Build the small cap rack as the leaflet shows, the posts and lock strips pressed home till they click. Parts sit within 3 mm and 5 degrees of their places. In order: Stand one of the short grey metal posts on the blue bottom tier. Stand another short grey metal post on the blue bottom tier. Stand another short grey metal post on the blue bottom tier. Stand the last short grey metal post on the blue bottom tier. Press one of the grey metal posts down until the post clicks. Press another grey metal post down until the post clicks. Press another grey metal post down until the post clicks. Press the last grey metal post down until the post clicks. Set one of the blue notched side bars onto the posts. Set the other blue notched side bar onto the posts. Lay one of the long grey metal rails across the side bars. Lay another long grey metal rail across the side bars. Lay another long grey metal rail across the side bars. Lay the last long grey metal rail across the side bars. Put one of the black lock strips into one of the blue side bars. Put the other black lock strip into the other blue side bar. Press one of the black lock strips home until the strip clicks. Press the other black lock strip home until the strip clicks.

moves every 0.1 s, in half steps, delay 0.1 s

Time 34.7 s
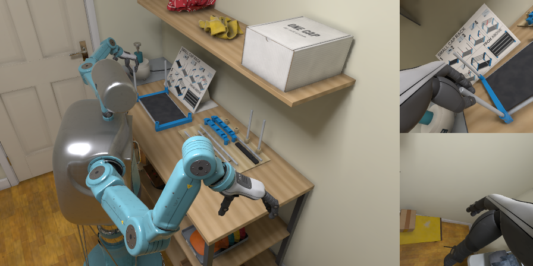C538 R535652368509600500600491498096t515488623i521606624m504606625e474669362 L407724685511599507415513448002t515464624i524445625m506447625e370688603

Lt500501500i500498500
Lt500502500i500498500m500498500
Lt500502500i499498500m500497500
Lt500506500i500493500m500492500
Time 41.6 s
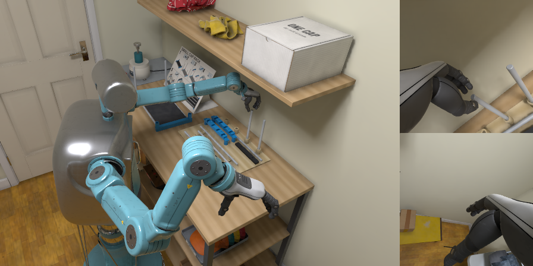C538 R535652368509600500600491498096t515488623i521606624m504606625e474669362 L576722584511599507416513448026t515473624i524433625m507432625e479698577

L501542502
L501532502
L500520500e496504506
hold
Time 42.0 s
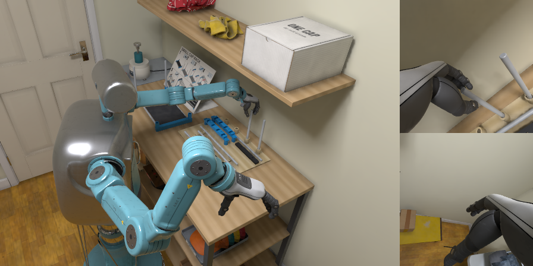C538 R535652368509600500600491498096t515488623i521606624m504606625e475669362 L576729584511599507416513448026t515473624i524433625m507432625e478701578

L500502500
hold
Lt500494500i500505500m500504500
hold
Li500505500m500504501
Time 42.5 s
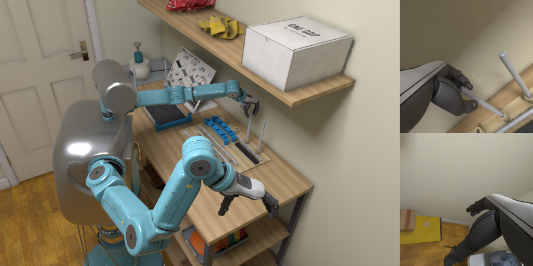C538 R535652368509600500600491498096t515488623i521606624m504606625e475669362 L576730584512599507416514448021t515471625i524435625m507434625e478701578

Lt500495500i500505500m500504501
Lt500496500i500505500m500505500
Lt500496500i500505500m500506500
Lt500495500i500505500m500506500
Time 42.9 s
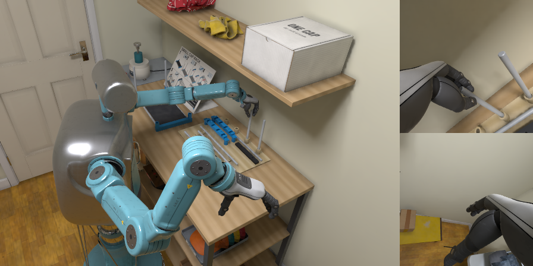C538 R535652368509600500600491498096t515488623i521606624m504606625e475669362 L576730584512599507416513448010t515465625i524441626m507440625e478701578

Lt500500499i500501500m500505500
Lm500506500
Lt501492497i499505498m499503498
Lt501484496i499508498m499504497
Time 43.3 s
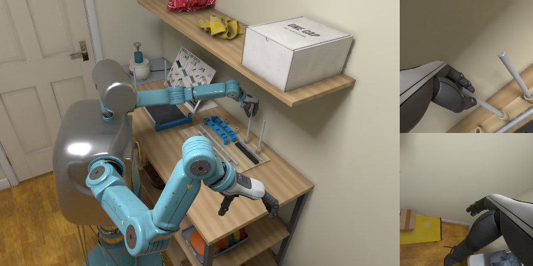C538 R535652368509600500600491498096t515488623i521606624m504606625e475669362 L576730584512599507416513448007t515466624i524442626m507445626e478701578

Lt501484496i499507498
L500494500m500505498
L500484500t501488496i498508497m500505498
L500472500
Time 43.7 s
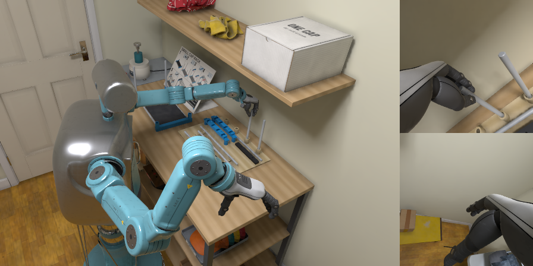C538 R535652368509600500600491498096t515488623i521606624m504606625e475669362 L576728584511599507416513448003t515462624i524443626m506445625e479700578

L500462500
L500460500
L500466500
L500478500
